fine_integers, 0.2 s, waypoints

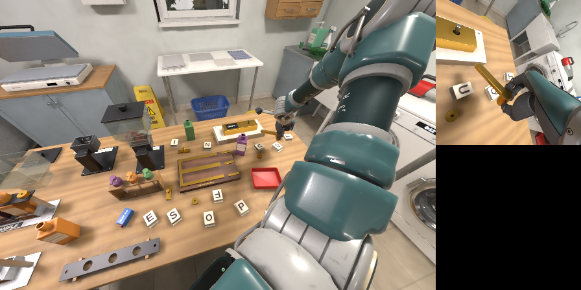R 307 -643 128, -21 1 -98, 34 -94 -8, 14, tips 14 33 124, 25 65 126, 5 58 123, -10 43 56, -22 42 51. Base. Head -41 47. Camera 112 -59 635, 51 -45 -73, -66 -75 0
30731,-64334,12839,-30317,-5391,3187,1395,1413,3278,12352,2519,6514,12622,524,5832,12344,-1000,4330,5564,-2181,4201,5077,0,0,0,-7200,8196

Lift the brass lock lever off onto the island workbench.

25724,-64159,11200,-29904,-6693,3760,52,1960,6194,11084,2069,4227,11723,513,5006,11911,-1013,4359,5544,-2112,4121,5144,0,10,-1,-7193,8193
